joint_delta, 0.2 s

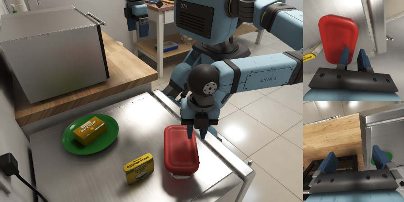R joints 97 7 -84 93 -82 96 -93, 505 81 1117, 0 0 -100, 0 100 0, 94. L joints 70 71 -72 92 84 -89 76, 580 555 959, 0 0 -100, -83 56 0, 26. Torso joints 272. Camera 886 834 1376, -40 -69 -60, -85 52 -3

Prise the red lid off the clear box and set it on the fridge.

L487497497492494516495500
